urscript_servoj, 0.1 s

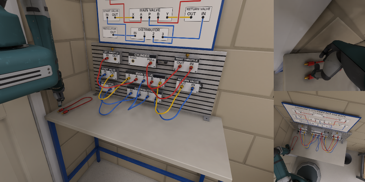R joints -44 71 105 -30 -6, 408 352 38, 1 -8 -100, 66 75 -6, 15, tips 17 26 107, 17 68 108, 7 44 74. Torso joints 787. Camera -59 -391 466, 81 43 -39, 47 -88 2
servoj([-0.7676, 1.2455, 1.8292, -0.5228, -0.1054])
rq_move(215)
set_thumb([0.017, 0.026, 0.107])
set_index([0.017, 0.068, 0.108])
set_middle([0.007, 0.044, 0.074])
set_torso([0.787])

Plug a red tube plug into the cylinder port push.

servoj([-0.7693, 1.2785, 1.8166, -0.5665, -0.1323])
set_index([0.017, 0.067, 0.108])
